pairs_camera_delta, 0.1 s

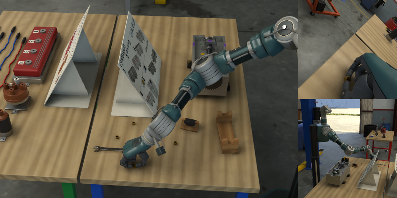R -56 256 1737, -1 77 64, -99 7 -9, 2, tips 17 34 106, 18 58 107, 6 44 66, -9 41 59, -21 40 53. Base. Camera 1308, 0 -77 -64

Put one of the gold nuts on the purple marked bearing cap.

position x=+1 y=-11 z=-9 rotation rx=+0.0 ry=-0.1 rz=+0.0 grip=-2 thumb thumb_x=+0 thumb_y=+2 thumb_z=-1 index index_x=+1 index_y=-3 index_z=-1 middle middle_x=+0 middle_y=+1 middle_z=-1 ring ring_x=-1 ring_y=+0 ring_z=-1 little little_x=+0 little_y=+0 little_z=-1 | base forward=+0 left=+0 turn_left=+0.0
